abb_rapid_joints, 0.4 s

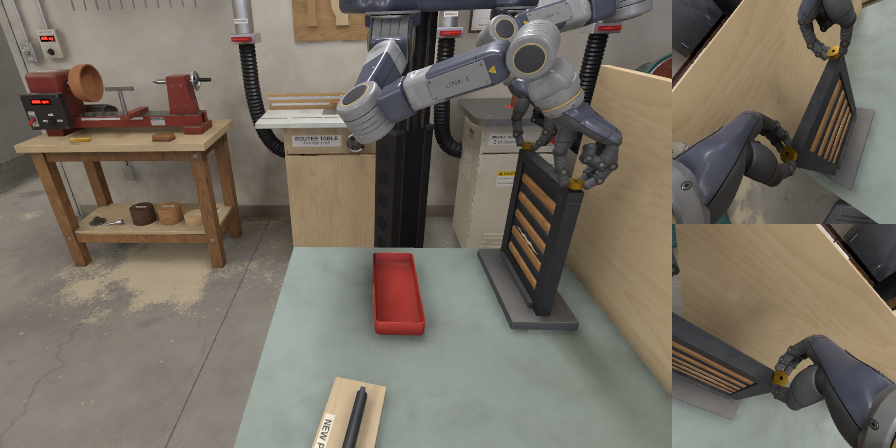R joints 41 71 -61 77 80 -78 -28, 579 -176 313, 0 0 -100, 58 81 0, 19, tips 15 28 124, 24 61 126, 6 63 126, -10 41 57, -21 41 52. L joints -6 104 -100 101 72 -99 125, 392 -56 312, -1 0 -100, -94 -34 1, 19, tips 15 -28 124, 24 -63 125, 6 -62 125, -10 -41 57, -22 -41 52. Torso joints 692. Base. Camera 944 -838 578, -78 42 -47, 48 87 -3
T_ROB_R: MoveAbsJ [41.4,70.7,-61.4,76.6,80.2,-78.4,-28.0], vmax, fine, tool0;
T_ROB_R: g_MoveTo 18.8;
T_ROB_R: Set_thumb [15.1,28.2,124.4];
T_ROB_R: Set_index [23.9,61.5,125.8];
T_ROB_R: Set_middle [6.3,62.6,125.6];
T_ROB_R: Set_ring [-9.7,40.8,57.3];
T_ROB_R: Set_little [-21.4,40.9,51.7];
T_ROB_L: MoveAbsJ [-6.0,104.0,-100.0,100.9,72.2,-99.3,125.3], vmax, fine, tool0;
T_ROB_L: g_MoveTo 18.9;
T_ROB_L: Set_thumb [14.6,-28.2,124.1];
T_ROB_L: Set_index [24.0,-62.7,124.9];
T_ROB_L: Set_middle [5.8,-61.5,125.0];
T_ROB_L: Set_ring [-10.2,-41.4,57.1];
T_ROB_L: Set_little [-21.6,-41.0,51.6];
Set_torso [692.0];
Set_base [0.0,0.0,0.0];

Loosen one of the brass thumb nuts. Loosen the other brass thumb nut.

T_ROB_R: MoveAbsJ [29.8,77.4,-59.0,50.4,96.8,-96.6,-75.3], vmax, fine, tool0;
T_ROB_R: g_MoveTo 3.9;
T_ROB_R: Set_thumb [16.3,49.3,117.5];
T_ROB_R: Set_index [21.8,49.6,121.9];
T_ROB_R: Set_middle [5.9,52.4,121.5];
T_ROB_R: Set_ring [-10.5,41.5,56.7];
T_ROB_R: Set_little [-21.0,40.7,51.7];
T_ROB_L: MoveAbsJ [-17.7,107.7,-109.7,81.6,95.2,-107.3,153.9], vmax, fine, tool0;
T_ROB_L: g_MoveTo 4.1;
T_ROB_L: Set_thumb [17.4,-48.3,118.0];
T_ROB_L: Set_index [22.3,-54.0,122.1];
T_ROB_L: Set_middle [5.6,-52.9,121.2];
T_ROB_L: Set_ring [-10.5,-41.7,56.9];
T_ROB_L: Set_little [-21.3,-41.2,51.5];
